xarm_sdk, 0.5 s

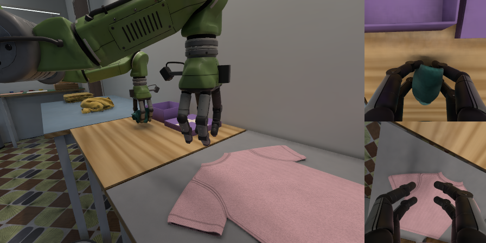R 459 -346 111, 0 0 -100, 86 52 0, 36, tips 18 -26 146, 18 26 147, -18 26 146, -18 -26 146. L 504 128 35, 1 0 -100, 5 -100 0, 15, tips 18 20 147, 18 -11 146, -18 -14 147, -18 14 147. Base. Camera 242 -617 241, 51 81 -28, 84 -54 -4
right.set_servo_cartesian([459.1, -345.9, 111.2, 179.9, -0.1, 121.1])
right.set_gripper_position(241)
right.move_thumb(18.3, -26.1, 146.1)
right.move_index(18.4, 25.7, 146.5)
right.move_middle(-18.4, 26.1, 146.0)
right.move_ring(-18.4, -25.9, 146.3)
left.set_servo_cartesian([503.6, 128.4, 34.6, -179.9, -0.4, 2.8])
left.set_gripper_position(99)
left.move_thumb(18.1, 19.6, 146.7)
left.move_index(18.4, -11.1, 146.0)
left.move_middle(-18.4, -14.2, 147.1)
left.move_ring(-18.4, 14.2, 147.0)
base.move(0.0, 0.0, 0.0)

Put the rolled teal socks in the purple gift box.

right.set_servo_cartesian([458.8, -345.9, 111.3, 179.9, -0.1, 121.1])
right.set_gripper_position(240)
right.move_index(18.4, 25.9, 146.5)
right.move_middle(-18.4, 26.2, 146.0)
right.move_ring(-18.4, -26.0, 146.3)
left.set_servo_cartesian([538.4, 144.2, 106.1, -179.9, -0.2, 2.8])
left.move_thumb(18.1, 19.6, 146.5)
left.move_index(18.4, -12.0, 146.3)
left.move_middle(-18.4, -11.4, 146.2)
left.move_ring(-18.4, 11.1, 146.1)
base.move(-0.1, 0.2, 0.0)
